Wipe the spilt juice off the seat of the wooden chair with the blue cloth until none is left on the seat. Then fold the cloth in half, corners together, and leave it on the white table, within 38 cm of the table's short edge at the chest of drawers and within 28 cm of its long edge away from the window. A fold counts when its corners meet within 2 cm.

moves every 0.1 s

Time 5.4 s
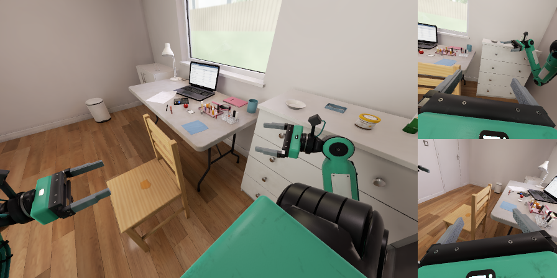C538 R550581360416519550544470585110e605644275 L427584314578508562562501422110e392642212

R500499499 L500499499
R500501499 L500501499
R500506499e500507500 L500506499e500507500
R500513499e501515501 L500514498e500515500
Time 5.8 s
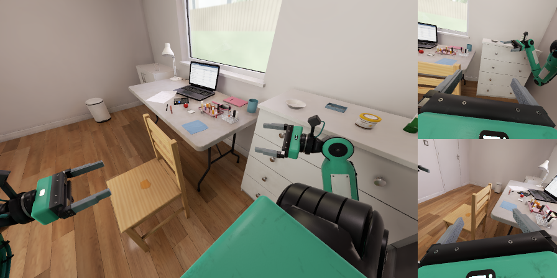C538 R549582360416519550544470585110e605643275 L427585314578509562562501422110e392641212

R500520499e500521500 L500521499e500521500
R500525499e497523497 L500525499e502523498
R501525498e497523496 L500525499e502523498
R501521498e499521499 L500521499e501521499
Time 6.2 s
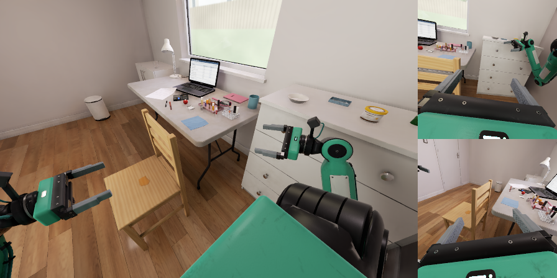C538 R550583360416519550544470585110e604645273 L427586314578509562562501422110e393643211

R500520499e500520501 L500520499e500521500
R500519499e501520501 L500519499e500521500
R500519499e501521501 L500520499e500521500
R500518499e501520502 L500519498e499520501
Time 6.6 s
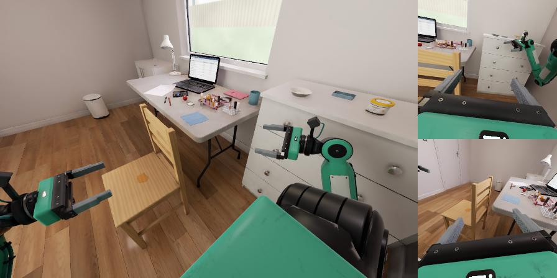C538 R550583360416519550544470585110e604644273 L427586314578509562562501422110e393642211

R500519499e501520501 L500519499e500520500
R500519499e501520501 L500518499e500520501
R500519499e500521501 L501519499e500521501
R500517499e502520503 L500518499e499520501
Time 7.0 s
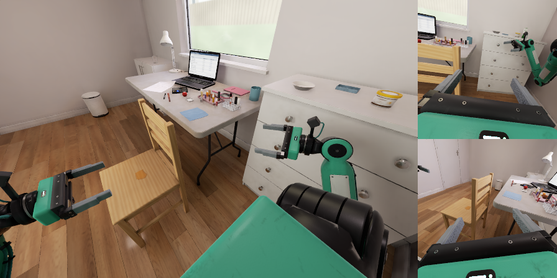C538 R550583360416519550544470585110e604645274 L427586314578509562562501422110e393643211

R500513499e504517505 L500513499e497518503
R500506499e503510504 L500506499e498510503
hold
hold
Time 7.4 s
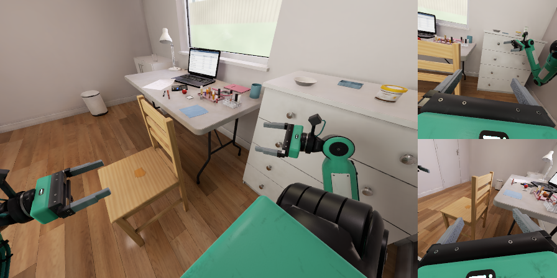C538 R550581360416519550544470585110e605644275 L427584314578509562562501422110e392642212

hold
hold
R494501508499501499497
R487502519497503499491
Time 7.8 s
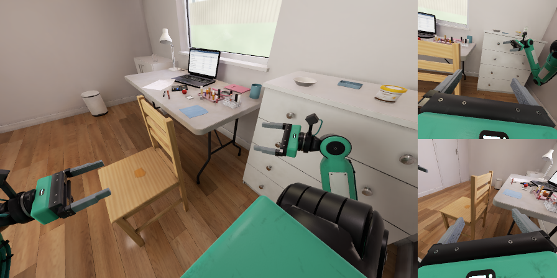C538 R548582362416520551545470584101e605644276 L427584314578509562562501422110e392642212

R479503531495505499500 L500499499
R474503538494506498493
R471504543494507498500
R470504545493507498494
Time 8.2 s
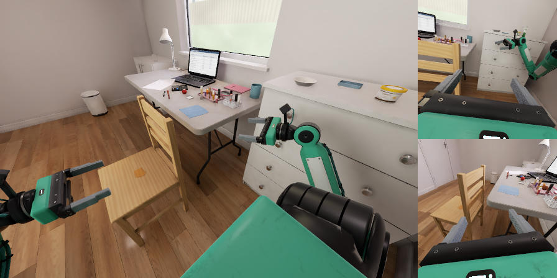C538 R537584379421526556551477583088e610638291 L427584314578509562562501422110e392642212

R470504545493507497500
R469504545493507497494
R469504545493508498500
R470504545494507498493e489481551
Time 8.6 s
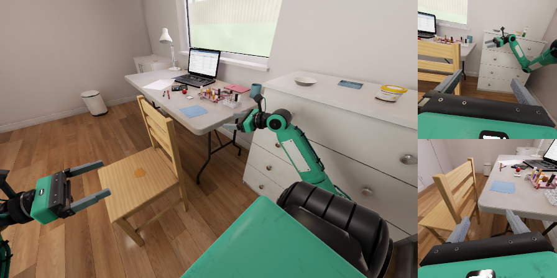C538 R523586399428536560558484580075e612628312 L427584314578509562562501422110e392642212

R473503541494507498500e470497548
R475503538494506498500e451512544
R474502538494506498494e438517541
R471503542494507498500e433512540
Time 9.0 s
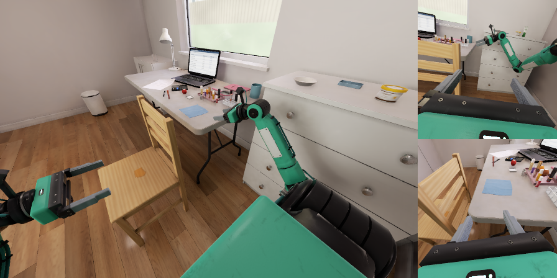C538 R512588416435543562565489575069e594630331 L427584314578509562562501422110e392642212

R469503543494507498494e435504538
R468503544493507497500e438497535
R469503544493507497493e440492531
R470502545494507498500e433492527
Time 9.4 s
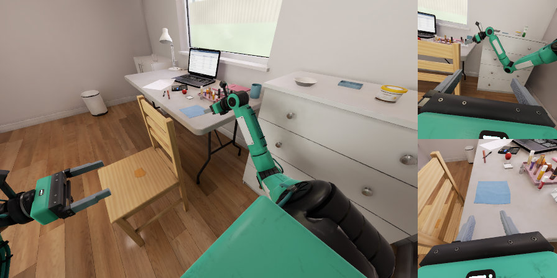C538 R499590435443552563572494570056e568630346 L427585314578509562562501422110e392642211

R470503544494507498494e425491522
R468503544493507498500e421485519
R469502542493507498494e424478515
R472502540494507498500e430474511
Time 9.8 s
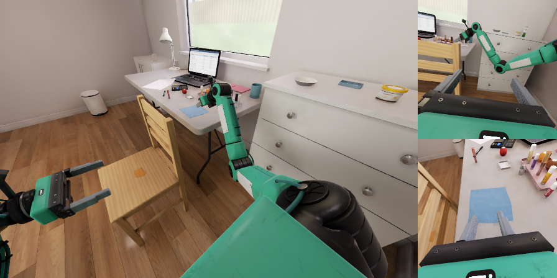C538 R487592454450560562578499563044e538623354 L428584313578509562562501422110e393642211

R476502532495506498500e442473507
R482501523497504498500e458477504
R489500514498503499500e474485502
Re488493501
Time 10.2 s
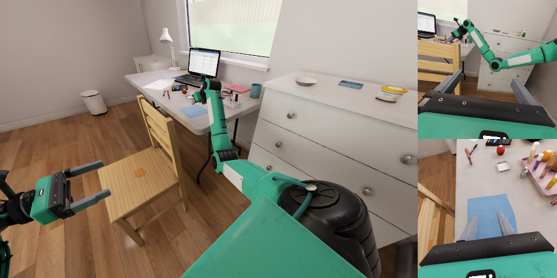C538 R480593463455564562581500559044e519614356 L428584313578509562562501422110e393642211

R499500500500501500497
R501498499501500500497
R500499499
hold
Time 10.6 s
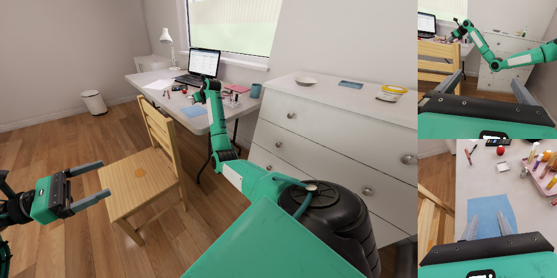C538 R480593463455564562581500559041e519614356 L428584313578509562562501422110e393642211

hold
hold
hold
hold
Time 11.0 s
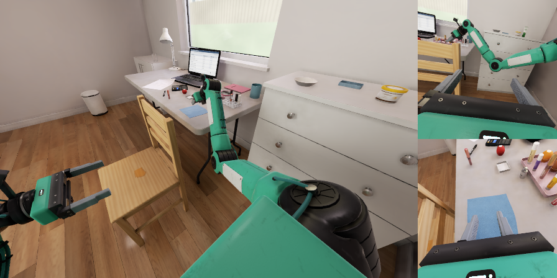C538 R480593463455564562581500559041e519614356 L428584313578509562562501422110e393642211

R501497499
hold
hold
hold
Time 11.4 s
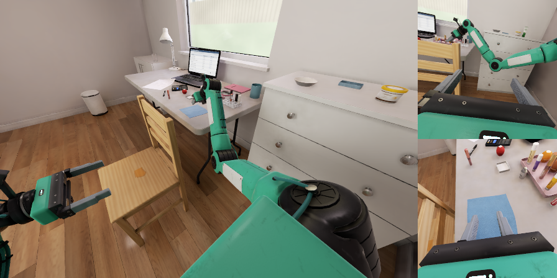C538 R480593463455564562581500559041e519614356 L428584313578509562562501422110e393642211

R497507504e492499498
R493516510500501500500e485498496
R489523513e488498497
R490525513
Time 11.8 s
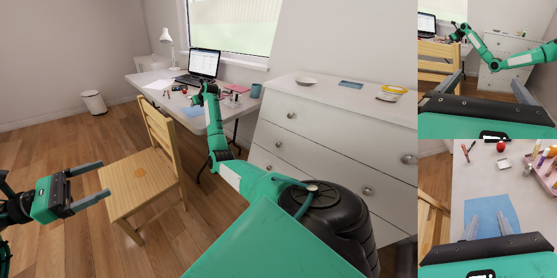C538 R477600468455564562581500558041e515613355 L428584313578509562562501422110e393642211

R493523510
R495518507
R497509503
hold
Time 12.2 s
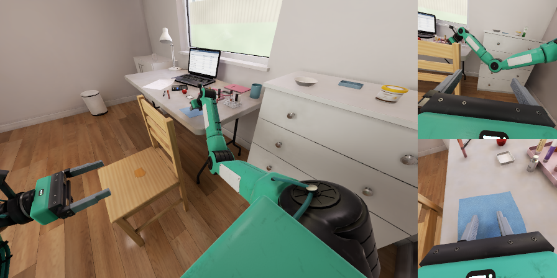C538 R475607470455564562581500558041e514614354 L428584313578509562562501422110e393642211

hold
hold
hold
R500499499
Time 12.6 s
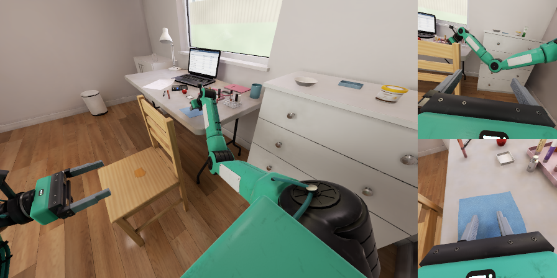C538 R475607470455564562581500558041e514614354 L428584313578509562562501422110e393642211

R500501499
R500502499
R500503499
R500503499
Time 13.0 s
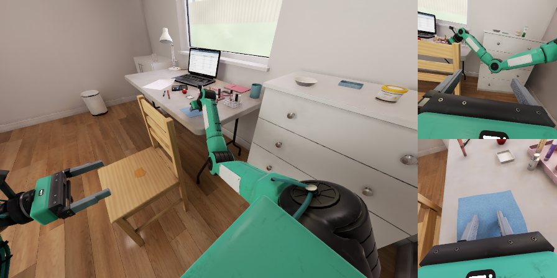C538 R475608470455564562581500558041e514614354 L428584313578509562562501422110e393642211

R500504499
R500504499
R500499499
hold
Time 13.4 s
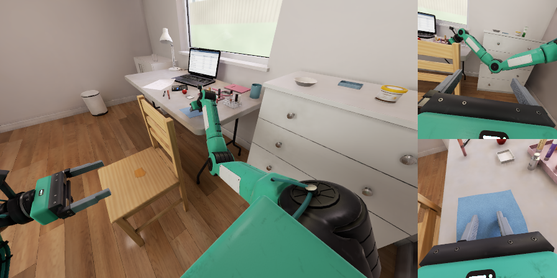C538 R475609470455564563581500558041e514615354 L428584313578509562562501422110e393642211

hold
hold
hold
hold
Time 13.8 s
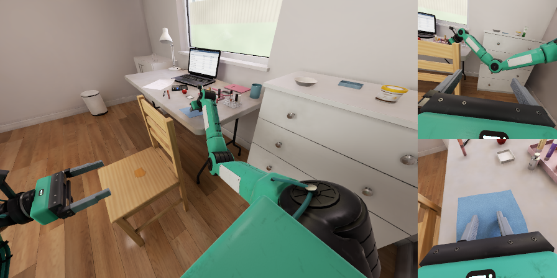C538 R475609470455564563581500558041e514615354 L428584313578509562562501422110e393642211

R501501499
R501504499500500500495
R501504500
R502504500499500499495
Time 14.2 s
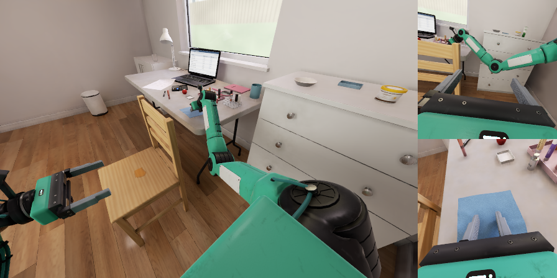C538 R475609471455563563581500558031e514615354 L428584314578508562562501422110e393642212

R503504501
R503504501499500500493
R503504502
R503504502
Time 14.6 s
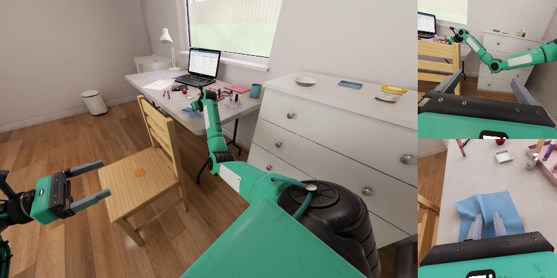C538 R476609472455563563581500558024e515615354 L428584314578508562562501422110e393642212

hold
hold
hold
R500504499499500499493
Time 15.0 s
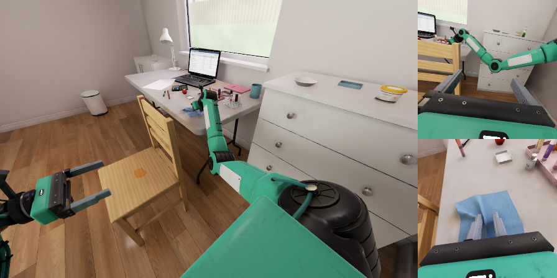C538 R476609472455563563581500558024e515614354 L428584314578508562562501422110e393642212

R499504498499500499490
R499504498499500499490
R498504498499500500493
R498504498
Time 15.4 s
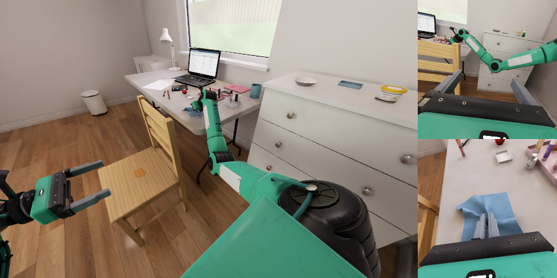C538 R476609471455563563582500558005e515615354 L428584314578508562562501422110e393642212

R497504497499500500495
R497504497499500499500
R497504497
hold
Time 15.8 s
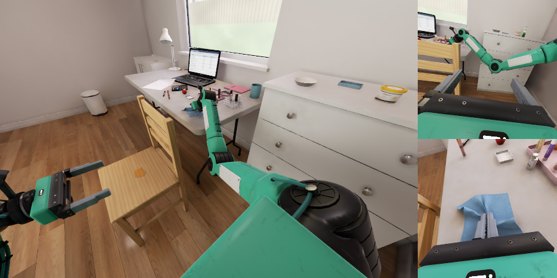C538 R475609471456564563582500558002e514615354 L428584314578508562562501422110e393642212

hold
hold
R498493498499498498500
R497481497500497497500
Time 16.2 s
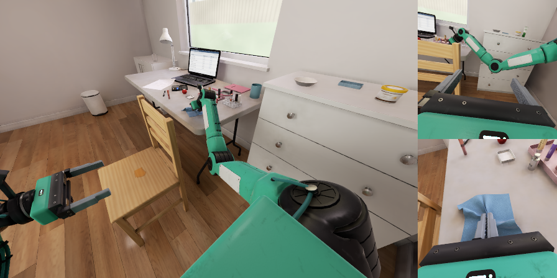C538 R475607470456565562581499559002e514614354 L428584313578509562562501422110e393642211

R497463497501496496500
R496453494502495495500
R493448488503492495500
R490450482504489496500e497481509
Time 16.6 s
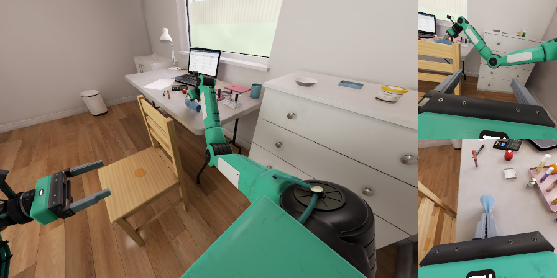C538 R472588467455566560575491566002e512606358 L428584313578509562562501422110e393642211

R486452475504487498500e497486505
R483456469505485500500
R480458465505484501500
R479461463505483501500
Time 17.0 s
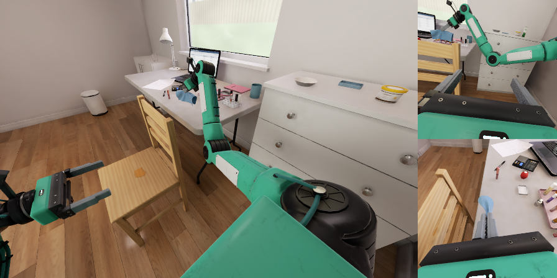C538 R465570454443562554559485579002e510602359 L428584313578509562562501422110e393642211

R477462462505483501500
R476464462505484502500
R474467461504486502500
R470471459504486501500e485493496
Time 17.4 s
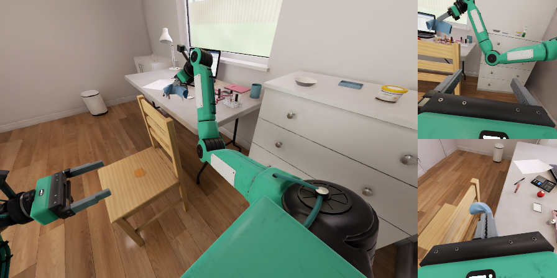C538 R456558440432557545543481588002e504599357 L428584313578509562562501422110e393642211

R467475459503488501500
R465480460502489501500
R463486461502491501500
R462490461502493500500
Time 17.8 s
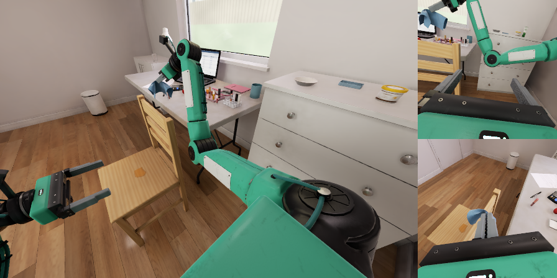C538 R439549421424555536527477593002e496596354 L428584313578509562562501422110e393642212

R460494462501494500500
R459497464500495500500e480502484
R458500464500496500500e481503483
R459502464500496500500e480504481
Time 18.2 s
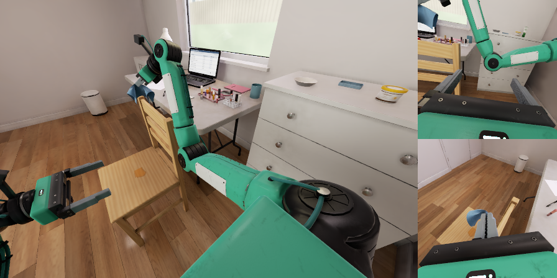C538 R422548406422555531521476595002e487597347 L428584313578508562562501422110e393642211

R460507463499496500500e481508479
R462513464499496500500
R465520467500496499500
R467526469500496498500
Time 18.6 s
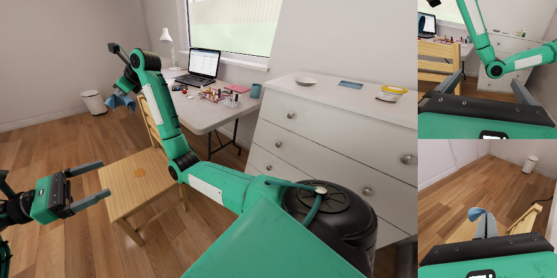C538 R406555391422556526516477596002e479601338 L428584313578508562562501422110e393642212

R471535471499496497500
R475540474499497498500
R481544478499497497500e502527480
R484547481499497497500e506527483
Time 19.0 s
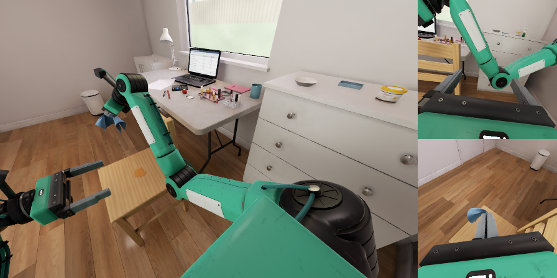C538 R395573381423560522510477597002e478611328 L428584313578508562562501422110e393642212

R488549484499497497500e508526484
R490550485499497497500e508526483
R492551486499497496500e509525483
R492551486499498496500e509523483
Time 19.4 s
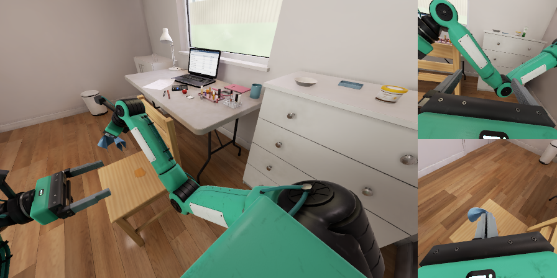C538 R391592376425564519506478597002e481623321 L428584313578508562562501422110e393642212

R492552487499498497500e511523483
R493552487499497498500
R495551488499497499500
R496551489500497500500
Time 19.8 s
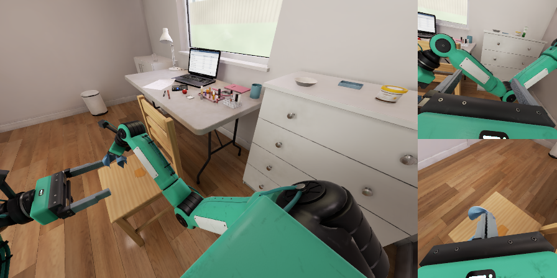C538 R388617370427567515501480598002e486632313 L428584313578508562562501422110e393642212

R497552489500496501500
R498552490500496501500e517520486
R500551491500496502500e519519488
R501551491500496503500e519518487
